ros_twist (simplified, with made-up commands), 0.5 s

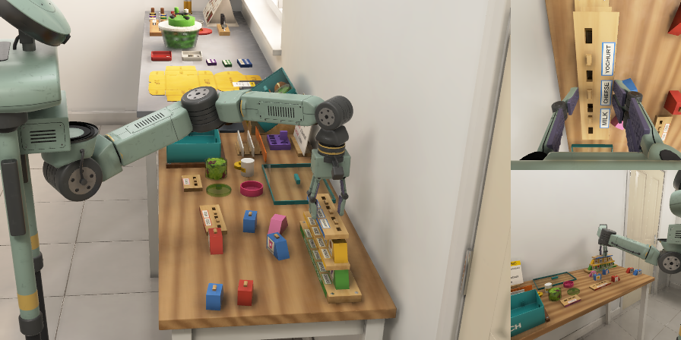R 815 -155 149, 0 0 -100, -99 14 0, 55. Base. Camera 218 -1609 926, 25 88 -40, 96 -26 3

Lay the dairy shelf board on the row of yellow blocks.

twist: {linear: {x: 0.000, y: -0.001, z: -0.025}, angular: {x: 0.00, y: 0.00, z: 0.00}}
gripper: {position: 0.046}
cmd_vel: {linear: {x: 0.000, y: 0.000}, angular: {z: 0.000}}
